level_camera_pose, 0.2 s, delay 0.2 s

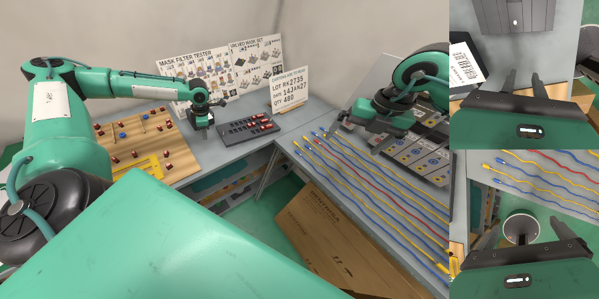R 373 330 293, 0 100 0, 87 0 -49, 110. L -93 491 489, 0 100 -1, 15 -1 -99, 35. Base. Head 29 51. Camera 562, 0 78 63, 100 0 0
R593583323500600500587500451110 L477623372500600499515499401035 B500500500 E500500

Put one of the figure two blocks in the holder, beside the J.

L450623360500600499505499400035
